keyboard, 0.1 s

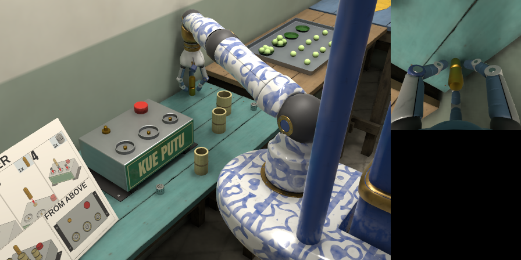R -16 798 1424, -1 100 -1, -90 -1 44, 36, tips 0 -26 147, 23 13 147, -22 13 147. Base. Camera 1573, 0 57 82, 100 0 0

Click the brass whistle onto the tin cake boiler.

> x19 thumb 0 6 0 index -5 -3 0 middle 5 -2 0
